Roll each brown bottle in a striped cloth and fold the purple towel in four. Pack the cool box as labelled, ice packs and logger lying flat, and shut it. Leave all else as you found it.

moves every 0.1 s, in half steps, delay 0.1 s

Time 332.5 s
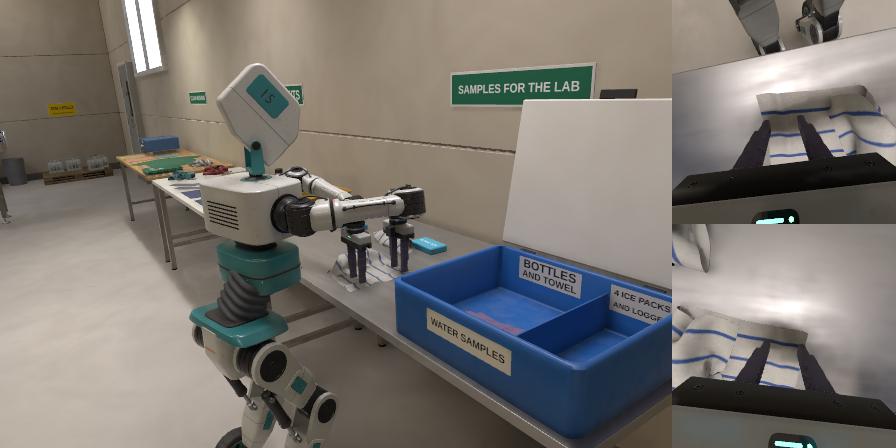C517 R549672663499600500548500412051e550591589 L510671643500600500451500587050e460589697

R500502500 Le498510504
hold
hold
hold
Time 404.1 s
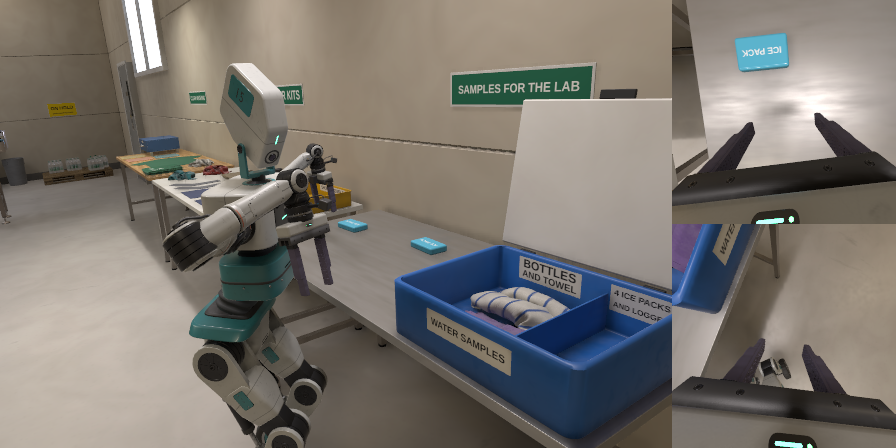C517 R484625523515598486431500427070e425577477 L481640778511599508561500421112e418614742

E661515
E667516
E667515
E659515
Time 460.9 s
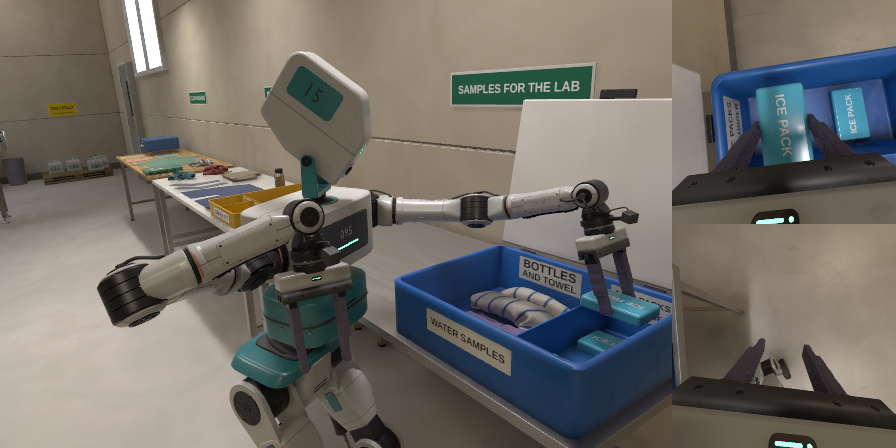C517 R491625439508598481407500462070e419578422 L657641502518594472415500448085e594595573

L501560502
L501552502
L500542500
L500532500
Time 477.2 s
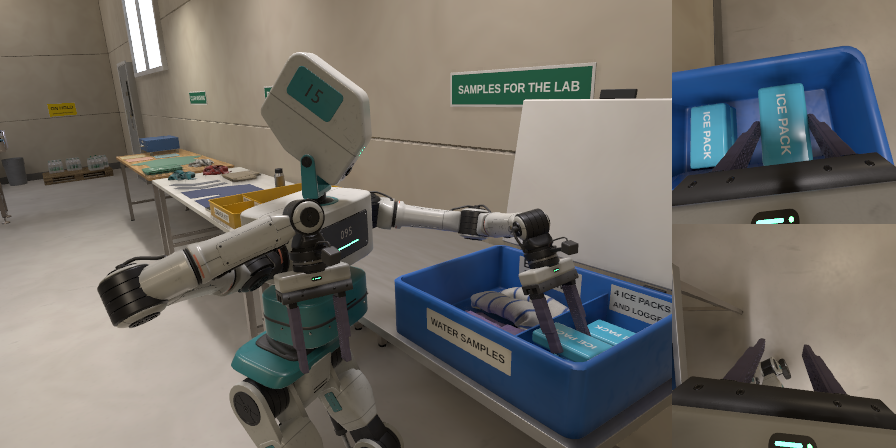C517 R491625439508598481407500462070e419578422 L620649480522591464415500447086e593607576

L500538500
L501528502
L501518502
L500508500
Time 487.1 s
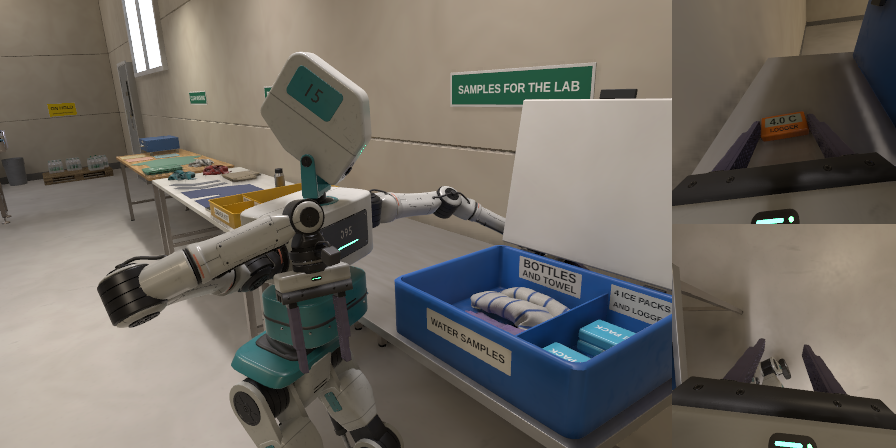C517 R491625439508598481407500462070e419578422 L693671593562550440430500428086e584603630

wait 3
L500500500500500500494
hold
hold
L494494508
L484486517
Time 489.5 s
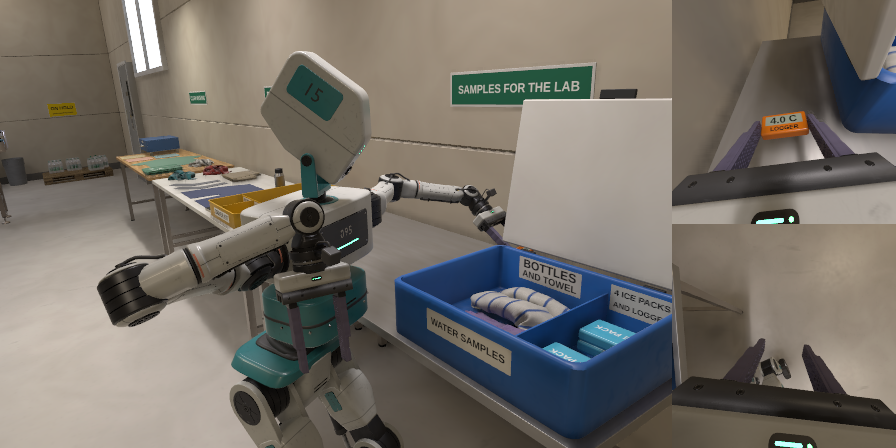C517 R491625439508598481407500462070e419578422 L648652639552562441425500434085e541595664

L431484519504504505500e443492511
L445488513503504503500
L466492506
L480496504501502502500
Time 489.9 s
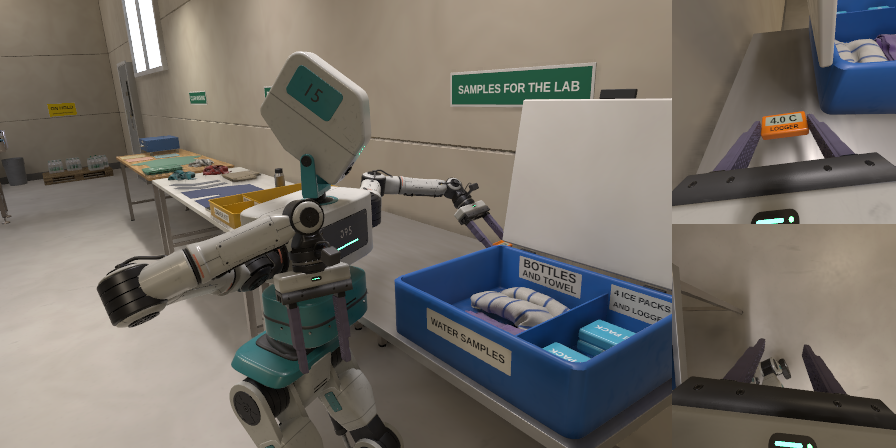C517 R491625439508598481407500462070e419578422 L633648644548566443423501436085e528593667

hold
hold
hold
R500496500 L500496500
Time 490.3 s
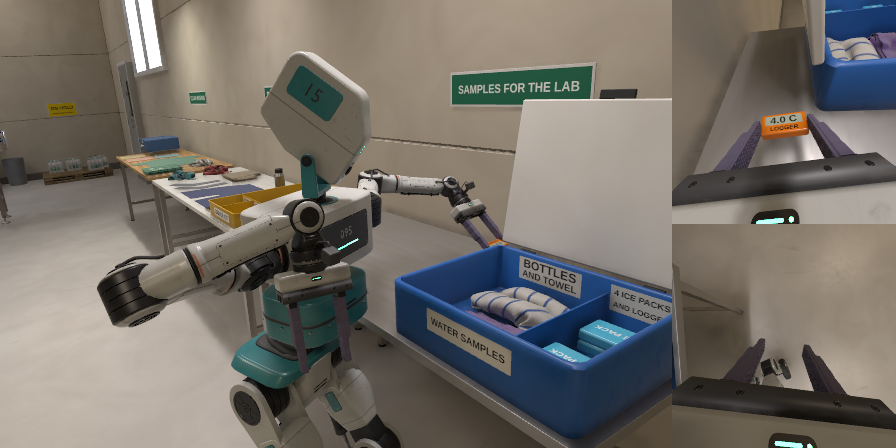C517 R491625439508598481407500462070e419578422 L630647645547567442422500437085e526592667

R500486500e500484500 L500484500e498486501
R500470500e500466500 L500470500e500468500
R500456500e500456500 L500456500e500456500
R500448500e502456499 L500448500e498454501
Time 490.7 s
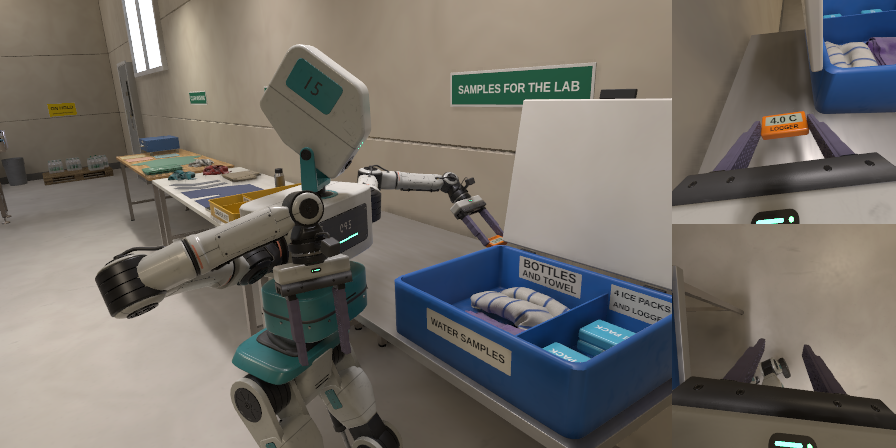C517 R491620439508598481407500462070e419574422 L630643645547567442423500437085e526588667

R500450500e502456499 L500448500e498456501
R500456500e500456500 L500454500e500456500
R500460500e498458501 L500462500e500460500
R500462500e498462501 L500464500e500462500
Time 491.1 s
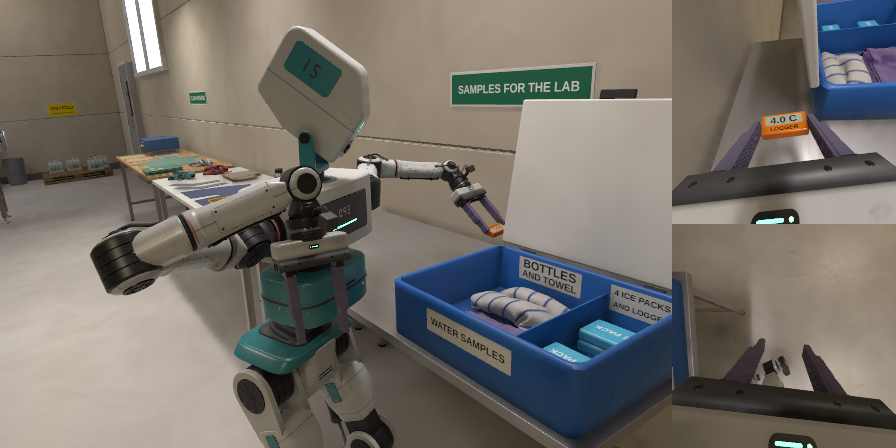C517 R491610439508598481407500462070e419564422 L630632645547567442423500437085e526579667

R500464500e500464500 L500464500e500464500
R500466500e500464500 L500464500e500464500
R498470501e498466499 L500468500e500466500
R498482501e498474499 L500482500e500474500
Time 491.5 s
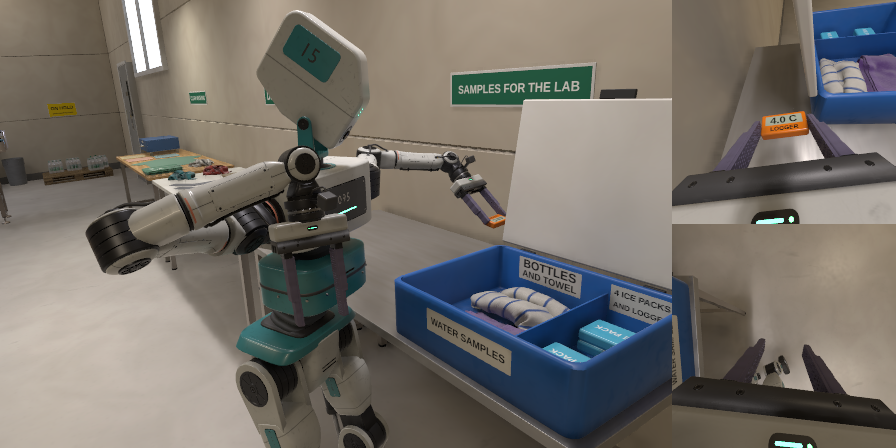C517 R491602439508598481407500462070e419556422 L630624645547567442423500437085e526570667

R500494500 L500494500
hold
hold
hold
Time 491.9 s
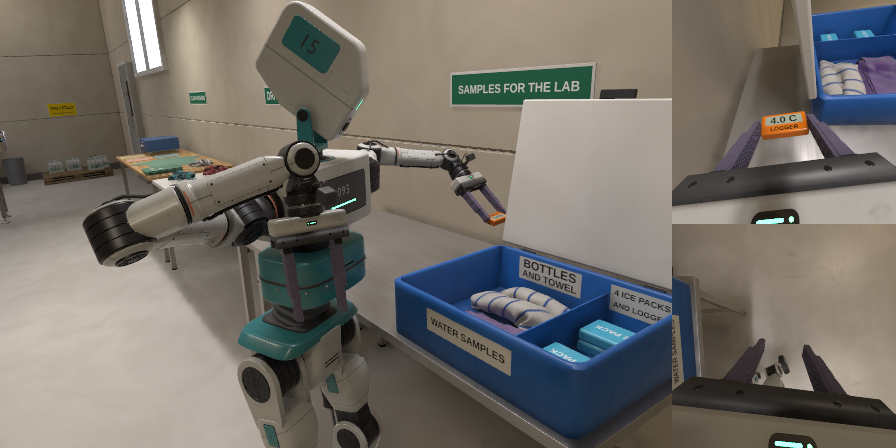C517 R491600439508598481407500462070e419553422 L631623645547567442423500437085e526567667

hold
L483498484502500501500
L465496467503502503500
L447494449506504505500
L436492436506506506500
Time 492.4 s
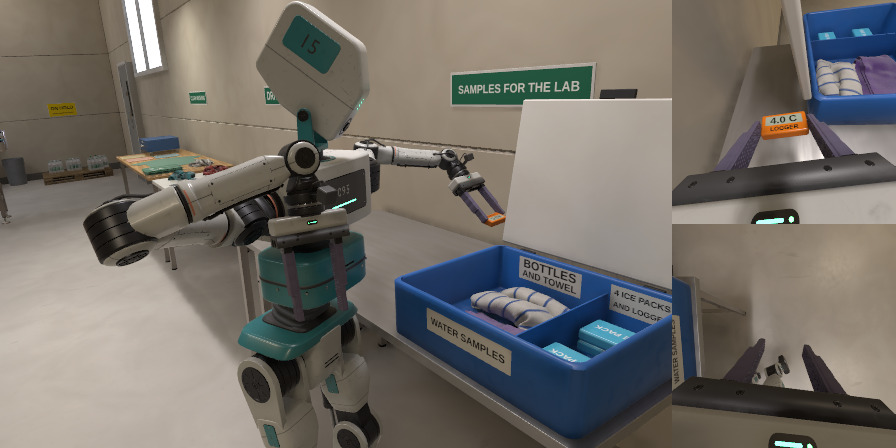C517 R491600439508598481407500462070e419553422 L627622641546568443422500437085e522565668

L432494429508506506500
L433494426506506506500
L445494423506506506500e470472492
L459496421504506505500
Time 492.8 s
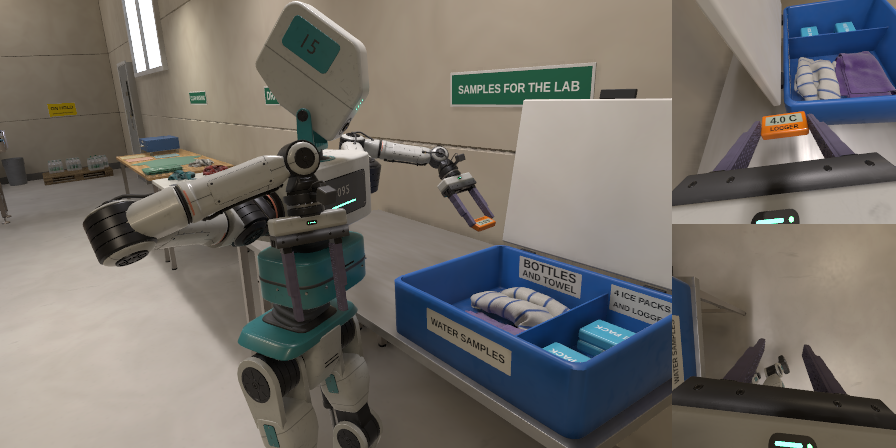C517 R491600439508598481407500462070e419553422 L613621627541574446420501440085e511557667

L476496415501506504500
L489496411501504502500
L505498406500504500500
L517500405
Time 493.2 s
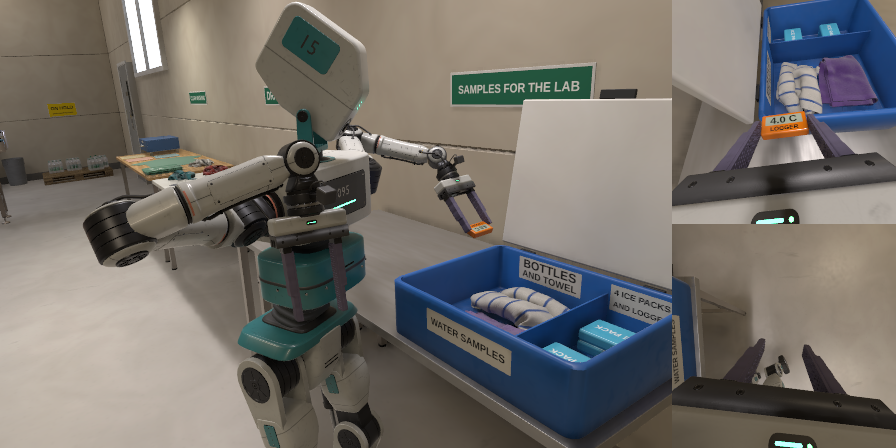C517 R491600439508598481407500462070e419553422 L606620608537576447418500443085e511551665

L523500403498504499500
L524500401
L524500401498502499500
L524500401497502497500e585502484
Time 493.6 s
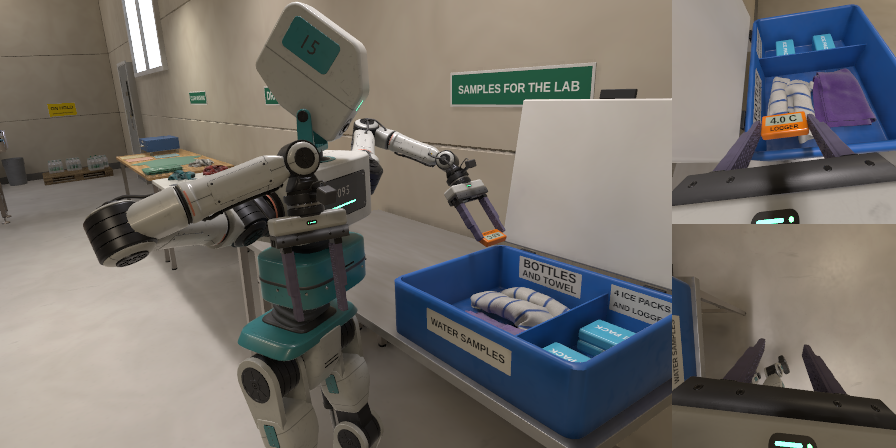C517 R491600439508598481407500462070e419553422 L611620587536576446417500445085e527546664

L522500401495502497500
R500500500 L520500402495502497500
L518504400493502496500
L516506401493500496500
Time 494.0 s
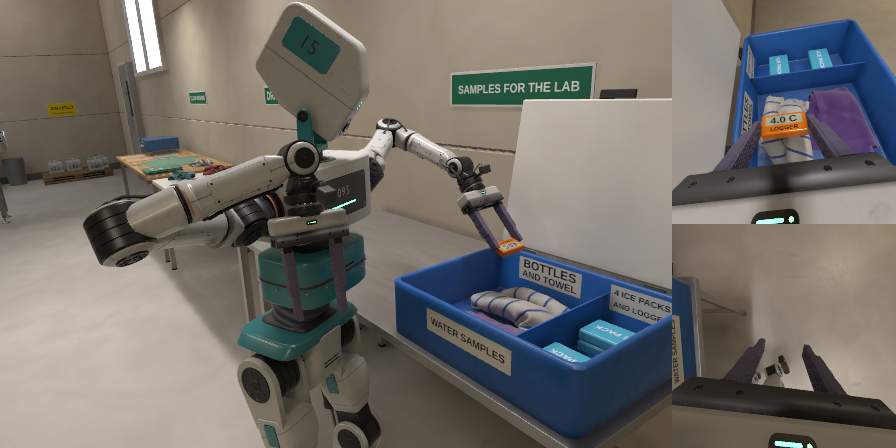C517 R491600439508598481407500462070e419553422 L615621565536574443416500446085e546549660

L514506402493500496500
L513506400492500494500
L513508400489500493500
L513508400489500493500
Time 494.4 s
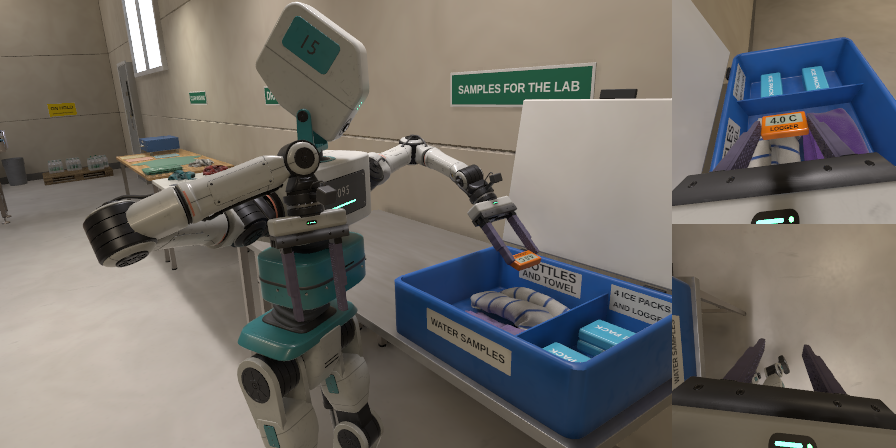C517 R491600439508598481407500462070e419553422 L618622543538570439415500447085e564565653

L511508398492500494500
L509512399492500494500e553580427
L507516400490500495500e543572422
L506518402489502493500
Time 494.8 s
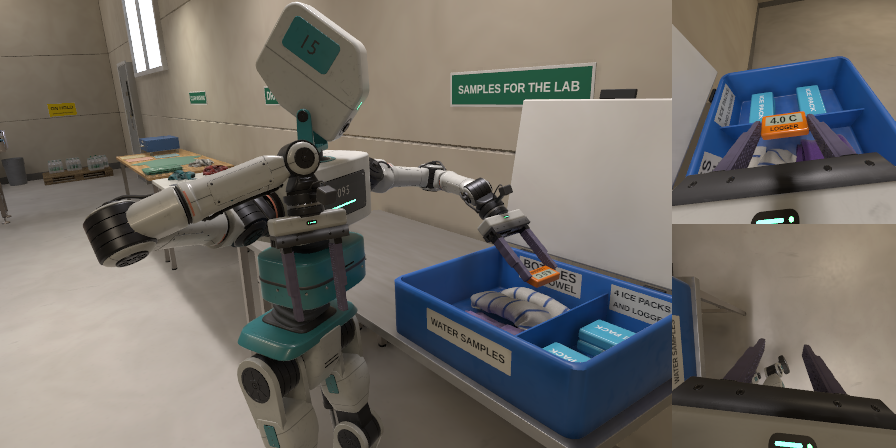C517 R491600439508598481407500462070e419553422 L620625521541564435415500447085e577585638

L502526405492500494500
L498532406492500494500
L496534405489500493500
L495536409489500493500
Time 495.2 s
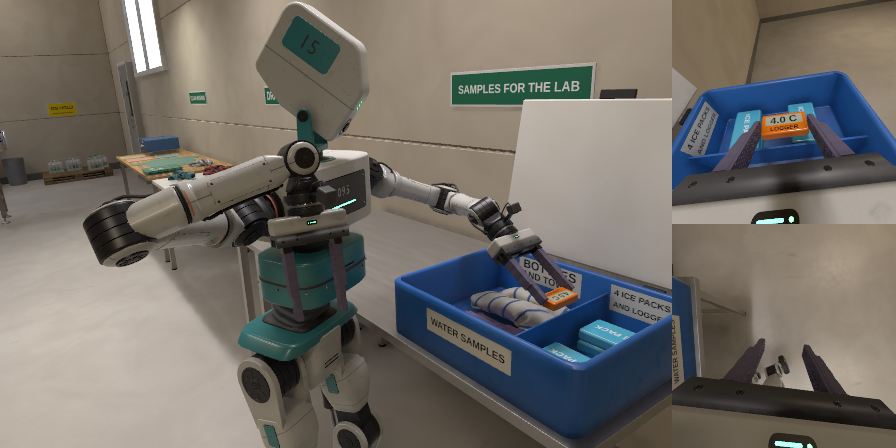C517 R491600439508598481407500462070e419553422 L621630499543557431415500447085e582600620

L496534426492500494500
L498526444494502495500
L498516465
L497510484498500499500
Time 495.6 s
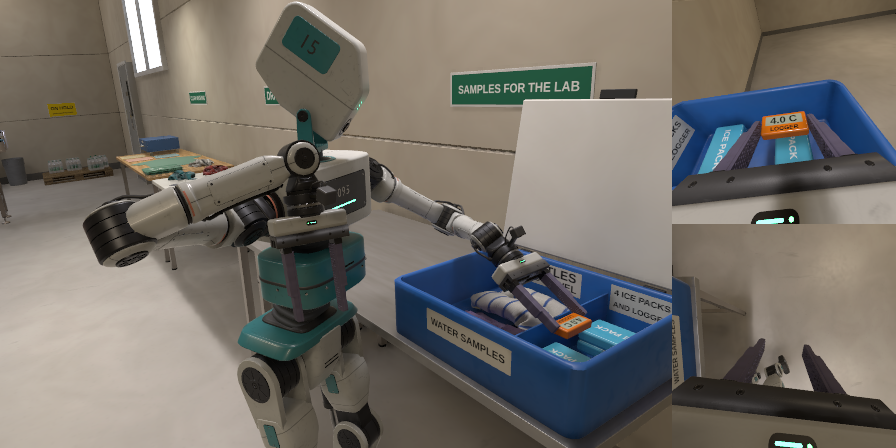C517 R491600439508598481407500462070e419553422 L620637481545551427415500448085e581612605

L498504494
hold
hold
L500500500e507490502
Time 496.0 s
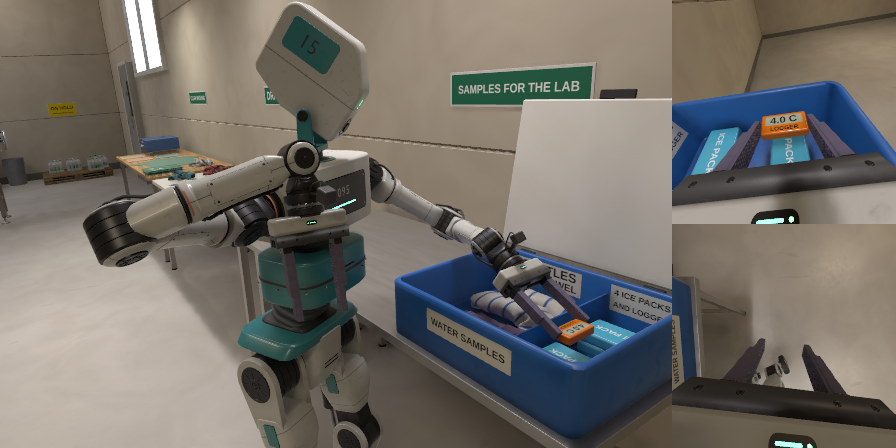C517 R491600439508598481407500462070e419553422 L620638480546550426415500447085e581613604

Le518472505
Le525456507
Le526450504
Le526450503
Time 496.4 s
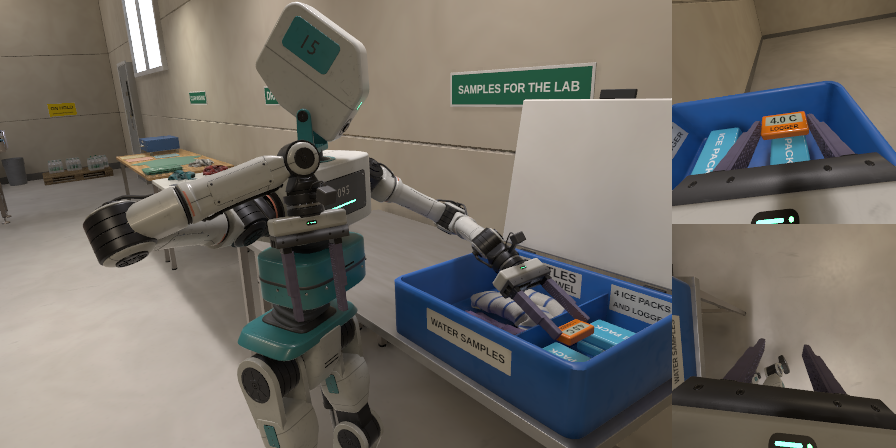C517 R491600439508598481407500462070e419553422 L620638480546550427415500447085e584608605

Le523452501
Le522452497
Le520452496
Le517452495
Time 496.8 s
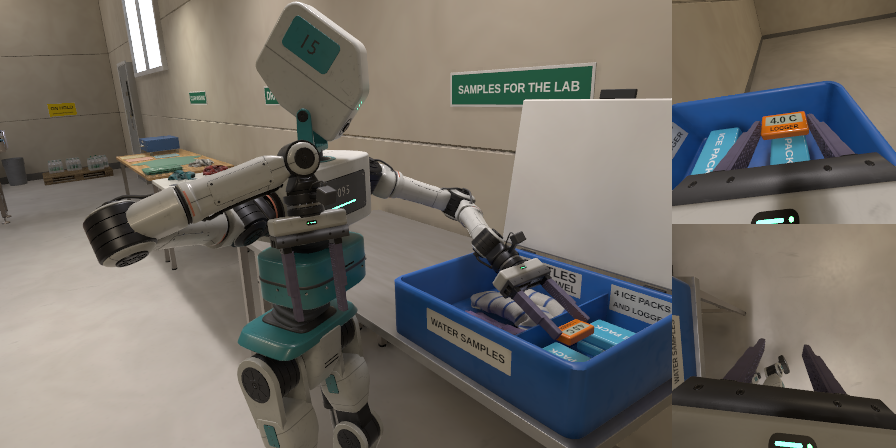C517 R491600439508598481407500462070e419553422 L620638480546550426415500447085e589597605

Le517450493
hold
hold
hold
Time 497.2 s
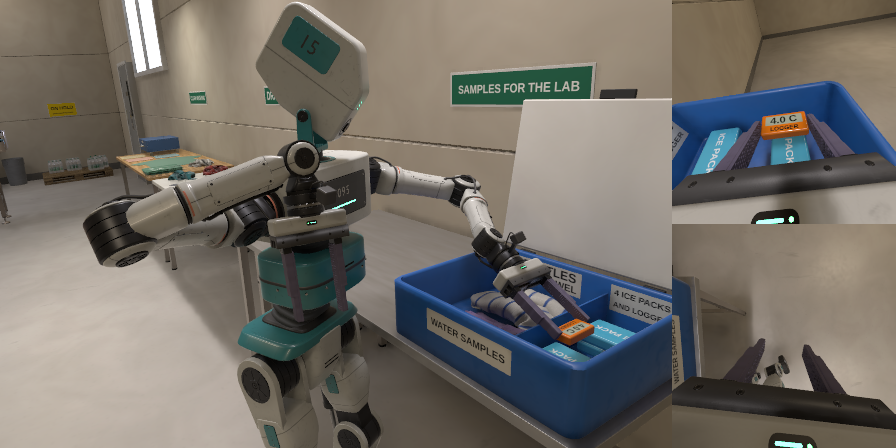C517 R491600439508598481407500462070e419553422 L620638480546550426415500447085e592588603

L501506498500504500500
L503516495500508500500e501496498
L503528491500512500500
L503534489500516500500
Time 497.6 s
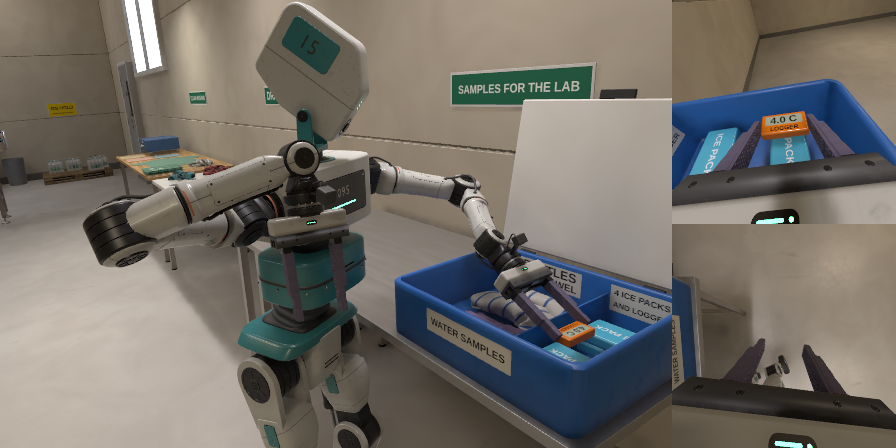C517 R491600439508598481407500462070e419553422 L620640480544550425414500450085e592588603

L501536491500516500500e494520502
L501532491500512500500e492528500
L502528493500508500500e493524498
L501526496500506500500e494518495
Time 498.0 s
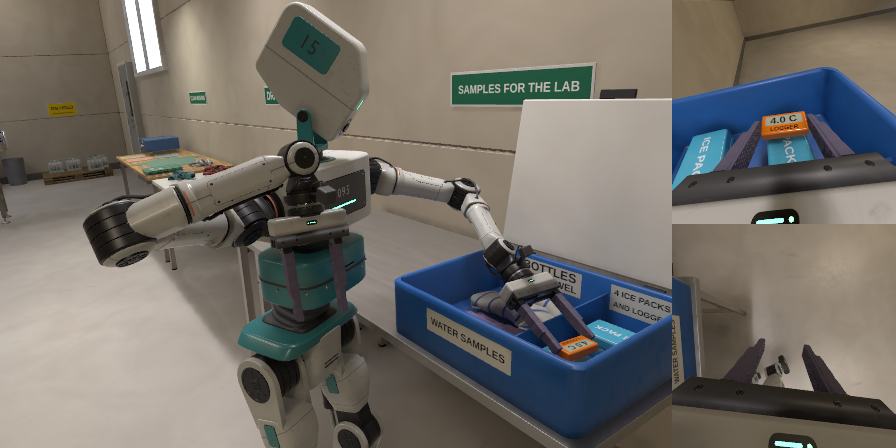C517 R491600439508598481407500462070e419553422 L621647477535550421409500459085e591592603

L501520498e495516497
L501514498e495516497
L499508498e496514499
L500504500e496510501
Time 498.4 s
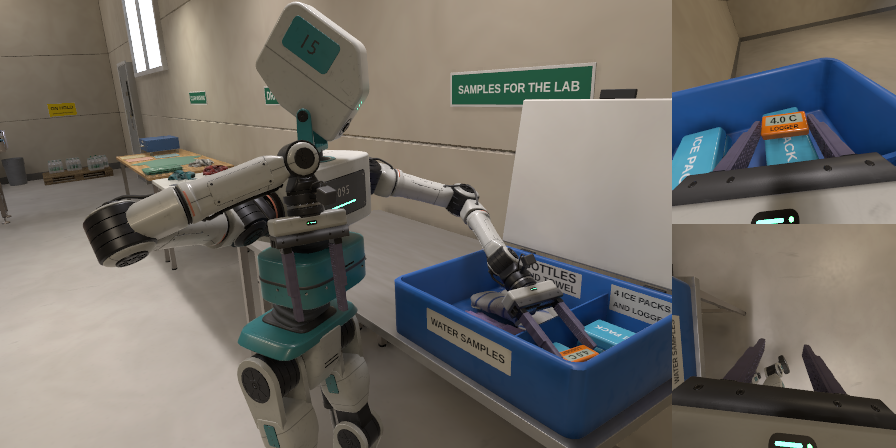C517 R491600439508598481407500462070e419553422 L621652477533550420408500462085e590595602

Le498506501
hold
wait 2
L500504500
L500506500e496510501
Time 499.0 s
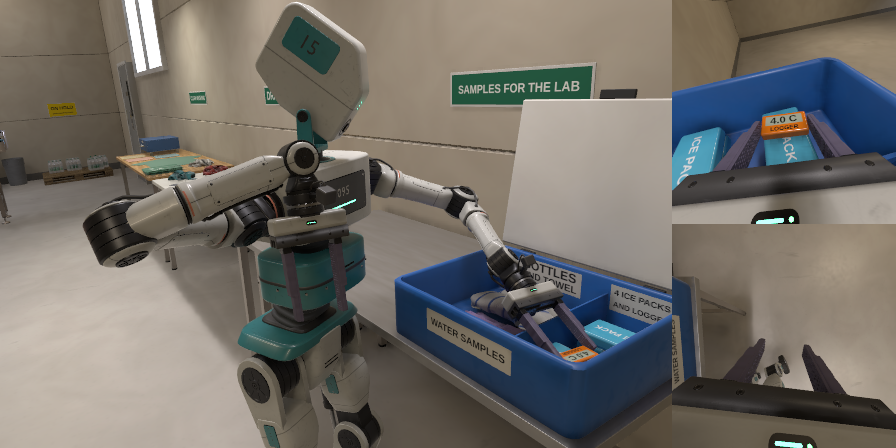C517 R491600439508598481407500462070e419553422 L621652476533550420408500462085e590597602

L500508500e494514502
Le494514502
L500510500
hold
